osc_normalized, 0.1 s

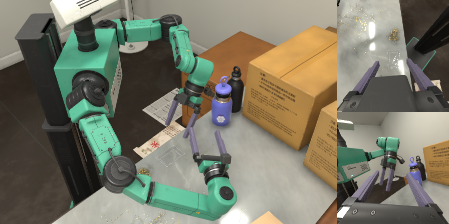R 433 -222 971, -16 98 13, 92 20 -35, 80. L 343 -118 893, -38 -37 -85, -70 71 0, 80. Camera 369 -995 1750, -5 75 -66, 100 3 -4

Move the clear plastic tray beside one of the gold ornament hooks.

done
